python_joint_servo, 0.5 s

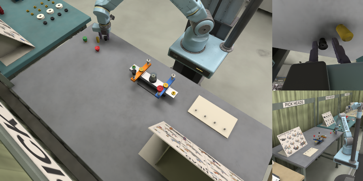R joints 47 42 -4 92 -11 54 -97, 420 -430 21, -1 0 -100, 50 -87 0, 35. Torso joints 481. Base. Camera 951 228 775, -40 -31 -86, -63 78 1
arm.servo_j([0.823, 0.734, -0.076, 1.599, -0.188, 0.949, -1.696])
arm.gripper.move(0.035)
torso.move(0.481)
base.move(0.000, 0.000, 0.000)

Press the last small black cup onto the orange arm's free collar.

arm.gripper.move(0.017)
